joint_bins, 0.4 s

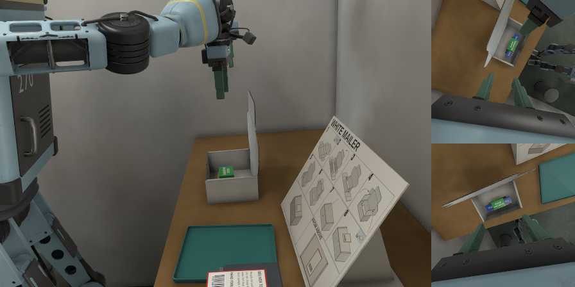R joints 92 -10 -68 45 68 -101 67, 545 47 296, 0 -1 -100, -27 -96 1, 81. L joints 87 27 -52 66 77 -107 -51, 576 213 344, 0 -22 -98, -100 -7 1, 40. Torso joints 512. Base. Camera 412 -930 497, 10 94 -33, 99 -13 -9

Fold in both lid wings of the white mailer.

128 129 128 130 128 128 129 188 128 128 128 128 128 128 129 91 128 129 162 103
